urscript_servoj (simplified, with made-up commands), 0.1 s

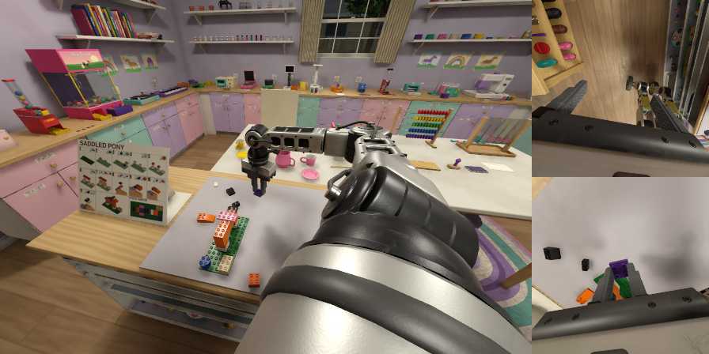R joints 21 81 -28 95 -99 84 99, 373 -487 139, 0 0 -100, -100 0 0, 24. L joints -5 115 19 107 117 -94 23, 351 395 377, 0 0 -100, 0 -100 0, 110. Torso joints 433. Base. Head -58 36. Camera 86 -74 562, 43 -69 -59, -85 -53 0
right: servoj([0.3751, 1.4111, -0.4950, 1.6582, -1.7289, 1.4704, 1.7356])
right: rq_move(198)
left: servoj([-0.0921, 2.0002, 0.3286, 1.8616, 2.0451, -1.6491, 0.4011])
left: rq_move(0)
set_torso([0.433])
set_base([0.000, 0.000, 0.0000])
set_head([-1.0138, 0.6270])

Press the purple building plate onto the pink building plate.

right: servoj([0.5085, 1.2580, -0.5205, 1.7672, -1.8355, 1.6325, 1.7499])
right: rq_move(254)
set_base([0.000, 0.000, -0.0002])
set_head([-1.0118, 0.6271])
